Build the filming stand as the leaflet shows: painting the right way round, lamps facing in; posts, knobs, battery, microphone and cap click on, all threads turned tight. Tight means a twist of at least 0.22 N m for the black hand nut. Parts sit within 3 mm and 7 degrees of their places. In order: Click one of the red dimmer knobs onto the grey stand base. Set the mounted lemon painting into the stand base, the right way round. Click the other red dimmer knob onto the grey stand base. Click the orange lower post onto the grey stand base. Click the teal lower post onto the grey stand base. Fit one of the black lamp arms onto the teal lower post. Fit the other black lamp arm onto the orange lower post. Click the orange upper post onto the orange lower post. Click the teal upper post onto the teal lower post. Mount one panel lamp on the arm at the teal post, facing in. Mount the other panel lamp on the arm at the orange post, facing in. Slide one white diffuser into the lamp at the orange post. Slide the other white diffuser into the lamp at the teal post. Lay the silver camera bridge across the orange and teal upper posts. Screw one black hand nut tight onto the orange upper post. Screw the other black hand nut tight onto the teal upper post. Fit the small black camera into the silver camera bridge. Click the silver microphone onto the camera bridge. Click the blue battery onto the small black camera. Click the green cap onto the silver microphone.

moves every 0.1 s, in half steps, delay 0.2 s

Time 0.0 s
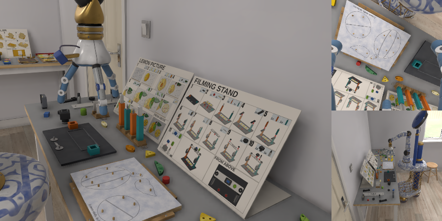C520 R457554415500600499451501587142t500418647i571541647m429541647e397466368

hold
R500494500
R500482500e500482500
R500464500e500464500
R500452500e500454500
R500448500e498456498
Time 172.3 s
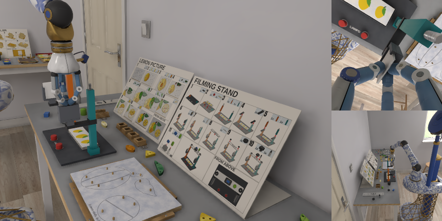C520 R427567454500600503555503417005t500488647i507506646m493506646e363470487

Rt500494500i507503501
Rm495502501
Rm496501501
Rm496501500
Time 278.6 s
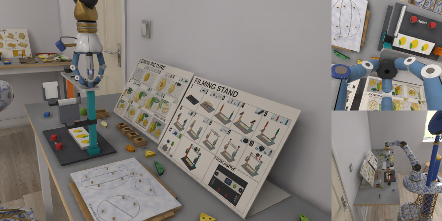C520 R443553464500600500489500599028t500478646i520511647m481511647e367474485

R500502500500618502500
R500502500500620502500
R500502500500620500500
R500500502500618500500
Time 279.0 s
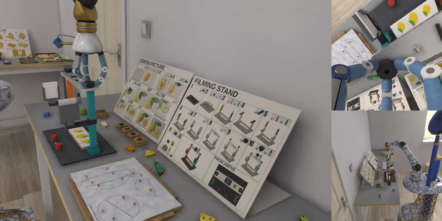C520 R443553464500600500569500573028t500478646i520511646m481511646e369474489

R500500500500618500500
R500500500500620500500e511506529
R500500500500620500500
R500500502500620500500
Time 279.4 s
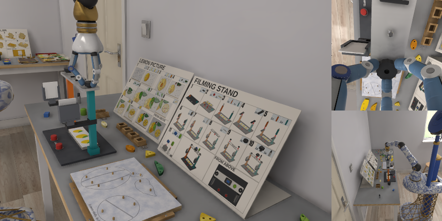C520 R443553464500600500600500494028t500478646i520511646m481511646e370474494

R500500500500618500500
R500500500500618500500
R502500500500618498500
R502500500500620498500
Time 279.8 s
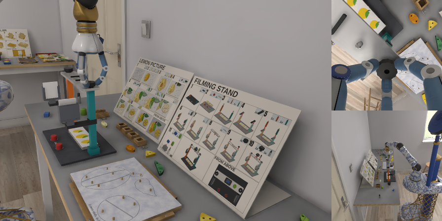C520 R443553464500600500560500420028t500478646i520511646m481511646e372476499

R500500500500620498500
R500500500500620500500
R502500500500620500500
R502500502500620500500
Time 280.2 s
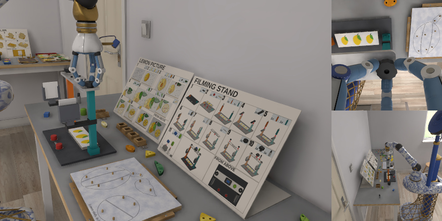C520 R443553464500600500477500403028t500478646i520511646m481511646e374478503

R500500500500618498500
R502500500500618498500
R502500500500618498500
R500500500500618500500e515520525
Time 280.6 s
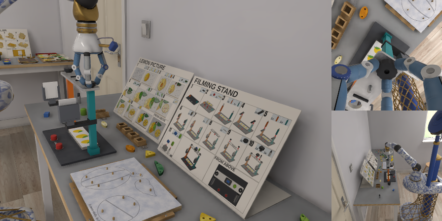C520 R443554464500600500410500456028t500478646i520511646m481511647e376480508

R500500500500618500500
R502500500500592500500
R500500500500546500500
hold
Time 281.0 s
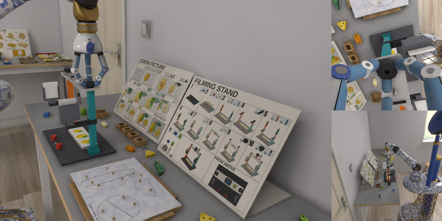C520 R443554464500600500406500534028t500478646i520511646m481511647e379484512

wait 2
Rt500505498i493496497m507496497
Rt500499500i499500500m501500500
Ri501500500m499500500
Rt500498500i501501500m499501500
Rt500498500i502501500m498501500
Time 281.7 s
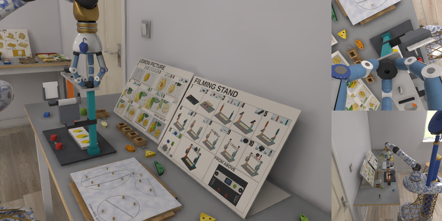C520 R443554464500600500408500539032t500476646i522512647m480512647e379484512

Rt500497500i502501500m498501500
Ri503501500m497502500
Rt500498500i502501500m497502500
hold
Rt500499500
R500498500m499500500
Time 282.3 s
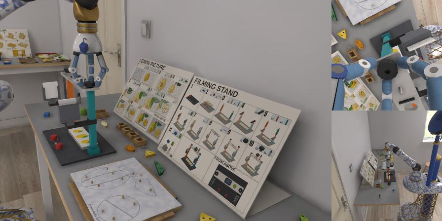C520 R443554464500600500408500539039t500473647i524514647m476514647e379484512

hold
R500498500500476500500
R500498500500430500500
R500498498498398500500
R498498498498388500500
R498498500500386500500
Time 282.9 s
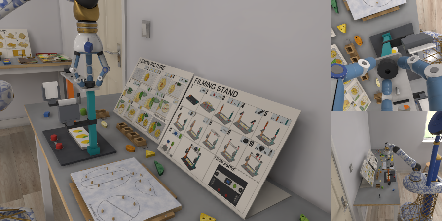C520 R443554464500600500400500506040t500472647i524514647m476514647e377482510

R500498500500384502500
R500500500500384502500
R500500500500386500500
R498500498500386500500
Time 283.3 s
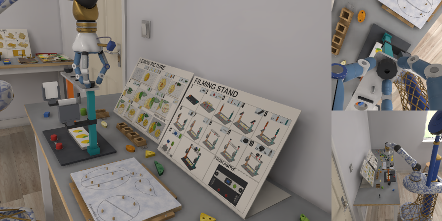C520 R443553464500600500429500430040t500472647i524514647m476514647e375479506

R500498500500386500500
R500498500500386502500
R500500500500386502500
R500500500500386500500e492494485
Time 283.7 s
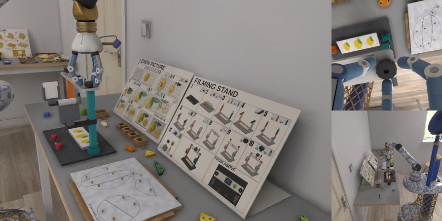C520 R443553464500600500505500400040t500472647i524514647m476514647e373476501

R500500500500386500500
R500500500500386500500
R500498498500386500500
R500498500500386500500
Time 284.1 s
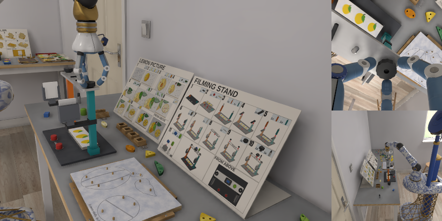C520 R443553464500600500577500437040t500472647i524514647m476514647e371475497

R500500500500384500500
R500500500500386502500
R500500500500386500500
R500500500500386500500
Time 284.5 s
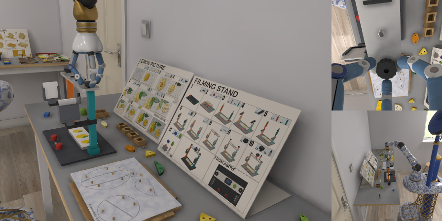C520 R443553464500600500599500516040t500472647i524514647m476514647e370474492

R500498500500386500500
R500498500500386500500
R500500500500384500500
R500500500500386500500
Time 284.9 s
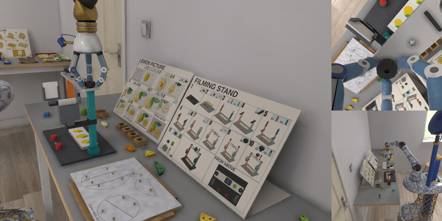C520 R443553464500600500554500584040t500472647i524514647m476514647e368474488

R500500500500386500500
R500500500500412498500
R498500502500456498500
R498498500500488500500
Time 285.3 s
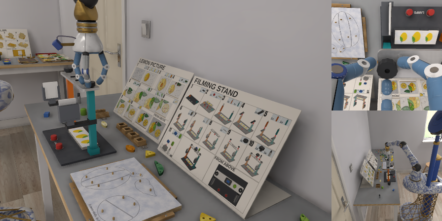C520 R443553464500600500475500597040t500472647i524514647m476514647e367474484

R500498500
hold
hold
R500502502t500505500i495497500m505497500
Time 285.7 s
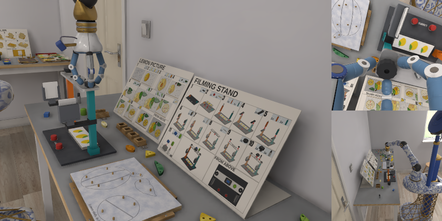C520 R443553463500600500464500593040t500472647i524514647m476514647e367474483

hold
Rt500505500i495497500m505497500
R500500500500508500500t500505500i495497500m505497500
R500502500500544500500t500500499i499500500m503498500
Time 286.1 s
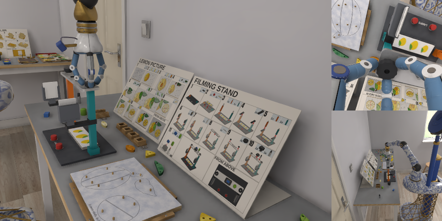C520 R443553464500600500464500593031t500477647i521512647m480512647e367474483

R500502500500582500500t500508497i489494495m511494495
R500502500500602500500t500516492i478489488m520488488
R500502500500606500500t500522489i471485482m526484482
R500500500500606500500m525484483
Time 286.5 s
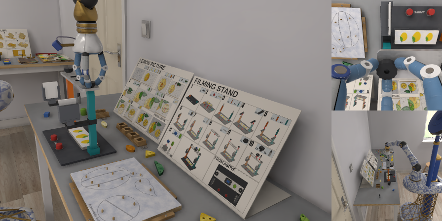C520 R443553464500600500513500599028t500478646i520510647m482511647e368474486

R500500500500606500500m524484484
R500500500500608500500
R500500502500606500500
R500500500500606500500
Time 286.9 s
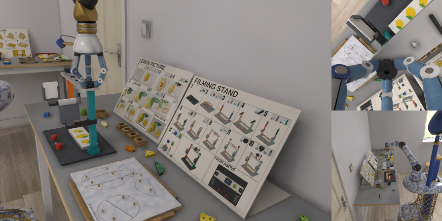C520 R443554464500600500579500561026t500479646i519510647m483511646e369474490

R500500500500606500500
R500500500500606500500
R500500502500606500500e509506527
R500500500500606500500
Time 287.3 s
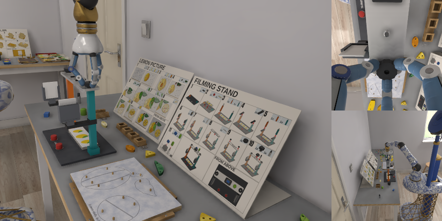C520 R443554464500600500599500488026t500479646i519510647m482511646e370474494

R500500500500606498500
R500500500500606498500
R500500502500602500500
R502500502500584500500
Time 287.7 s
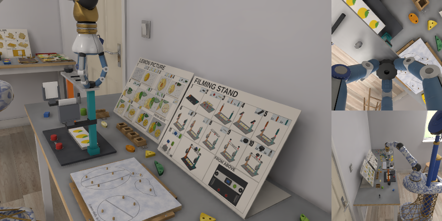C520 R443554464500600500561500421026t500479646i519510647m482511646e372476499

R502500500500568498500
R500500500500560498500t500520490i472487483m523482484
R502500500500558500500
R502498502500556500500
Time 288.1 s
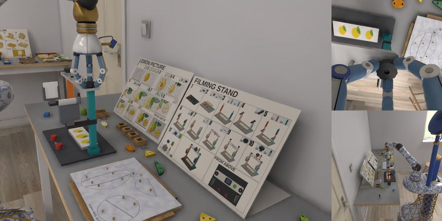C520 R443554464500600500512500401026t500479646i520508647m484512646e373477502

R502498500500554500500i471490483
R502500500500542500500i470491483m521479484
R502500500500530498500
R500500500500488500500i469493483m519476484
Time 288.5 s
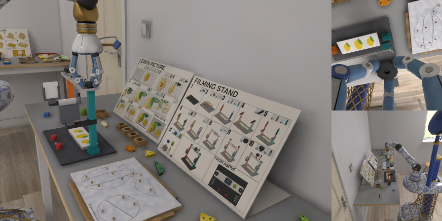C520 R443554464500600500475500403027t500479646i521507646m485514646e374478504

hold
hold
hold
R500500500t501520490i469493483m519476484
